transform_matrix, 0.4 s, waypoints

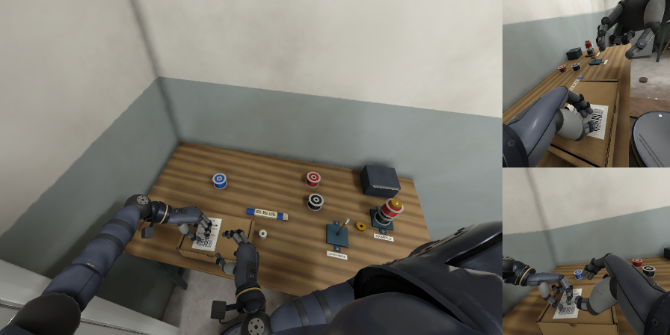R 360 -55 195, 76 35 -54, 59 -72 37, 42, tips 15 19 124, 23 75 125, 6 75 125, -10 40 66, -21 39 59. L 463 -5 88, -38 -17 -91, -2 98 -18, 12, tips 15 -34 124, 24 -61 125, 7 -61 125, -10 -40 66, -21 -39 59. Base. Head -24 50. Camera 120 -31 803, 59 -26 -77, -41 -91 0
right matrix: 0.258 0.593 0.763 0.360 0.602 -0.716 0.353 -0.055 0.756 0.368 -0.542 0.195; gripper: 0.042; thumb: 0.015 0.019 0.124; index: 0.023 0.075 0.125; middle: 0.006 0.075 0.125; ring: -0.010 0.040 0.066; little: -0.021 0.039 0.059
left matrix: -0.924 -0.021 -0.383 0.463 0.050 0.983 -0.174 -0.005 0.380 -0.180 -0.907 0.088; gripper: 0.012; thumb: 0.015 -0.034 0.124; index: 0.024 -0.061 0.125; middle: 0.007 -0.061 0.125; ring: -0.010 -0.040 0.066; little: -0.021 -0.039 0.059
base: 0.000 0.000 0.000
head: -0.420 0.872

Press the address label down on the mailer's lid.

right matrix: 0.258 0.593 0.762 0.361 0.602 -0.716 0.353 -0.055 0.755 0.368 -0.542 0.195; middle: 0.006 0.076 0.125; ring: -0.010 0.041 0.066
left matrix: -0.924 -0.021 -0.382 0.460 0.049 0.984 -0.173 -0.007 0.380 -0.178 -0.908 0.097; gripper: 0.013; thumb: 0.014 -0.032 0.125; index: 0.023 -0.061 0.125; middle: 0.006 -0.061 0.125
